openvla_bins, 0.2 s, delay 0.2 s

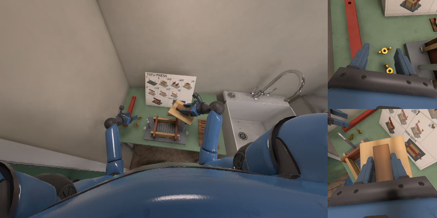R 133 -4 735, -61 0 80, 57 -70 43, 40. L -252 51 873, 30 -18 94, 91 35 -23, 60. Base. Camera 870, 0 -53 -85

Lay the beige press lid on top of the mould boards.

97 148 132 129 114 105 81 128 128 128 128 128 128 164 128 128 128
